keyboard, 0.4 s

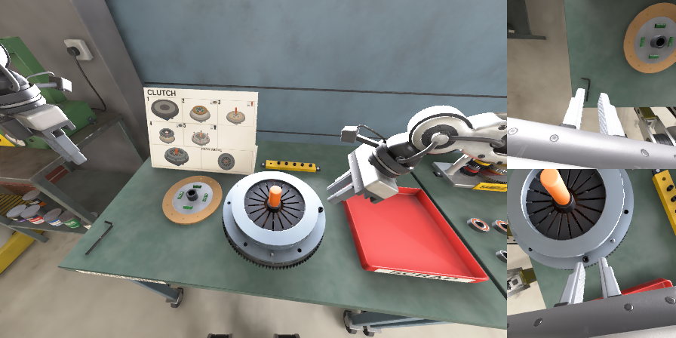R 193 329 245, -39 91 11, 25 -1 97, 22. L -419 258 299, 1 100 0, 94 -1 -34, 22. Base. Head 0 45. Camera 491, 0 71 71, 100 0 0

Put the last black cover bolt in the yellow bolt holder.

R> a12 f37 s7 q1
